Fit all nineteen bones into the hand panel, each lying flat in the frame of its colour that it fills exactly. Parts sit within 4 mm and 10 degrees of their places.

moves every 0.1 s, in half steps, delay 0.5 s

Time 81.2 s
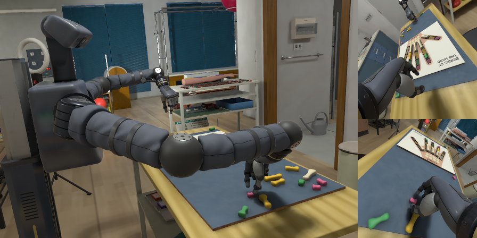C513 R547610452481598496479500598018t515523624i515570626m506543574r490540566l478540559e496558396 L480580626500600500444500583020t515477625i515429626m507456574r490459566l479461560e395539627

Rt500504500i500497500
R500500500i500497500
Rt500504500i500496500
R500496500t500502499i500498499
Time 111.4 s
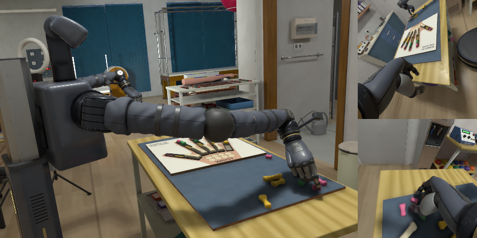C513 R597612456536593491476500403014t515526624i515567625m507543574r490540566l478539559e521556441 L430580647500600500421500561020t515477625i515429626m507456574r490459566l479461560e349539621

Rt500504500i501494500
Rt500502500i500498500
Rt500504498i500496498
R500488500t500508497i501492496m500500498r500500498l501501498
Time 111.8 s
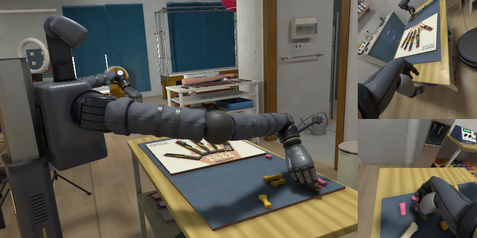C513 R597614456536593491475500403006t515531624i515562626m507543574r490540566l478539559e521557442 L430580647500600500421500561020t515477625i515429626m507456574r490459566l479461560e349539621

R499472502t501512496i502488496m500500497r500500497
R495458512499494498500t501511497i502489497m500500497l501500497
R489452524498490499500m500500497r500500497l500500498
R480458550500480500500m500500497r500500497l500500498e505476494
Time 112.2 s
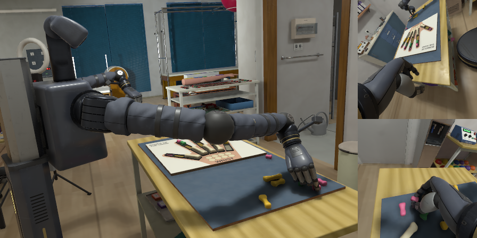C513 R597614456536593491475500403004t515532625i516559626m507543574r490540566l478539559e521557442 L430580647500600500421500561020t515477625i515429626m507456574r490459566l479461560e349539621

R471468576501470502500m500500497l500500498
R462480595500464500500m500500497r500500497l501501498
R458490607500460500500
R457498612500456500500t502511497m500500497r500501497l500501498
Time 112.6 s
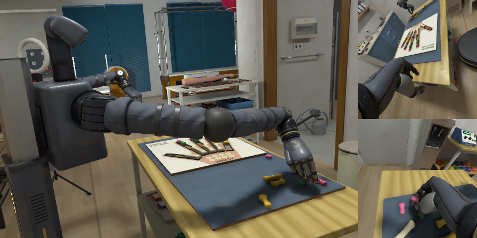C513 R596606459537593492479499402003t515533624i516558626m507543571r490540562l479539557e521554440 L430580647500600500421500561020t515477625i515429626m507456574r490459566l479461560e349539621

R457500612500456500500e502500529
R457500612500458500500m500500497l500500498e503496537
R459498611500458500500m500501498r499501498l500501498e503498543
R459500611501456502500e501502546
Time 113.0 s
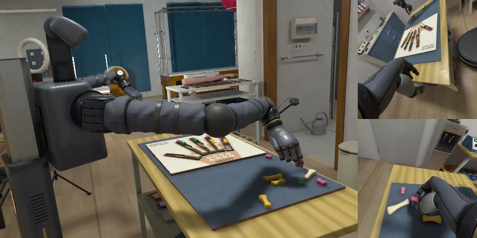C513 R589601480537593502506500400003t515533624i516558626m507543567r490540559l479540554e522552441 L430580647500600500421500561020t515477625i515429626m507456574r490459566l479461560e349539621

R457500612501456502500e500502548
R457500612502456499500e499500551
R459500611502456499500e497500551
R459498613500456500500e494498556
